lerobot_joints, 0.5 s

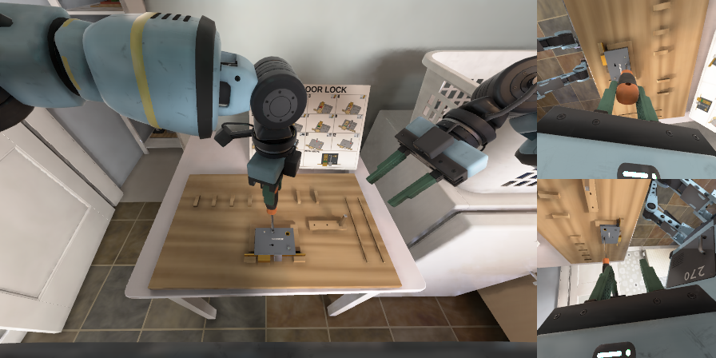R joints 107 63 -66 110 -53 84 119, 423 -213 1006, -23 63 -74, -94 -35 0, 46. L joints 141 11 -105 97 111 -77 149, 453 -10 958, 0 -1 -100, 92 -38 0, 32. Torso joints 377. Base. Head 0 48. Camera 203 0 1277, 67 0 -74, 0 -100 0
{"right_j1.pos": 107.4, "right_j2.pos": 63.2, "right_j3.pos": -65.8, "right_j4.pos": 110.3, "right_j5.pos": -53.2, "right_j6.pos": 84.4, "right_j7.pos": 118.8, "right_grip.pos": 42, "left_j1.pos": 141.3, "left_j2.pos": 10.7, "left_j3.pos": -105.3, "left_j4.pos": 97.4, "left_j5.pos": 110.5, "left_j6.pos": -76.8, "left_j7.pos": 148.9, "left_grip.pos": 29, "t1.pos": 376.6, "forward.pos": 0.0, "left.pos": 0.0, "turn_left.pos": 0.0, "pan.pos": -0.1, "tilt.pos": 48.0}

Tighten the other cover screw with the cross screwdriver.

{"right_j1.pos": 107.3, "right_j2.pos": 63.1, "right_j3.pos": -65.9, "right_j4.pos": 110.4, "right_j5.pos": -53.2, "right_j6.pos": 84.3, "right_j7.pos": 118.8, "right_grip.pos": 42, "left_j1.pos": 136.7, "left_j2.pos": 11.3, "left_j3.pos": -100.5, "left_j4.pos": 97.0, "left_j5.pos": 106.3, "left_j6.pos": -80.9, "left_j7.pos": 93.9, "left_grip.pos": 18, "t1.pos": 377.2, "forward.pos": -0.1, "left.pos": -0.1, "turn_left.pos": 0.0, "pan.pos": 0.0, "tilt.pos": 48.0}
